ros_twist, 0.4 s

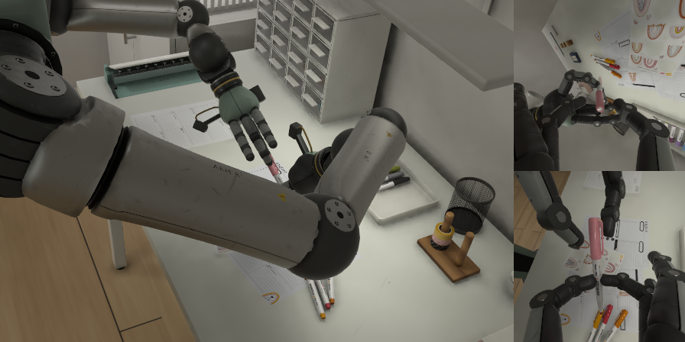R 537 8 143, -17 59 -79, 96 27 0, 4, tips 0 -13 128, 23 78 145, 0 9 130, -23 78 145. L 523 59 188, 20 -77 -60, 42 62 -66, 40, tips 0 30 145, 23 -103 129, 0 -28 147, -23 -103 129. Camera 57 -746 941, 37 67 -65, 90 -44 6

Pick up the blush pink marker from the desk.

right_twist: {linear: {x: 0.000, y: 0.000, z: 0.000}, angular: {x: 0.00, y: 0.00, z: 0.00}}
right_gripper: {position: 0.000}
right_thumb: {thumb_x: 0.000, thumb_y: 0.000, thumb_z: 0.000}
right_index: {index_x: 0.000, index_y: 0.000, index_z: 0.000}
right_middle: {middle_x: 0.000, middle_y: 0.000, middle_z: 0.000}
right_ring: {ring_x: 0.000, ring_y: 0.000, ring_z: 0.000}
left_twist: {linear: {x: 0.000, y: -0.006, z: -0.004}, angular: {x: 0.00, y: 0.00, z: 0.00}}
left_gripper: {position: 0.034}
left_thumb: {thumb_x: 0.000, thumb_y: -0.009, thumb_z: 0.000}
left_index: {index_x: 0.000, index_y: 0.000, index_z: 0.000}
left_middle: {middle_x: 0.000, middle_y: 0.011, middle_z: 0.000}
left_ring: {ring_x: 0.000, ring_y: 0.000, ring_z: 0.000}
